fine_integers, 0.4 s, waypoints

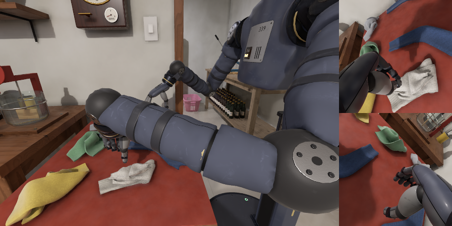R 467 -170 908, 0 -1 -100, 98 18 0, 66, tips 15 6 124, 21 87 125, 4 87 125, -12 88 121, -27 88 110. L 551 152 875, 0 0 -100, -28 96 0, 0, tips 15 -41 124, 17 -52 125, 7 -44 72, -10 -40 64, -21 -39 57. Base. Camera 417 548 1161, -1 -94 -35, -100 2 -3
46659,-17009,90826,20092,24067,-26,6600,1455,628,12440,2105,8735,12541,391,8722,12538,-1235,8799,12122,-2696,8808,10952,55104,15212,87490,4377,-31102,29,0,1494,-4101,12395,1661,-5155,12519,659,-4382,7171,-985,-4005,6357,-2082,-3877,5734,0,0,0

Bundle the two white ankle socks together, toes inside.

46657,-17012,90826,20091,24067,-27,6625,1457,608,12439,2102,8752,12541,394,8740,12540,-1232,8817,12123,-2766,8908,10945,55517,15403,87368,4377,-31103,30,240,1483,-3334,12440,1555,-6095,12556,659,-4380,7395,-980,-4002,6579,-2082,-3877,5834,0,2,0
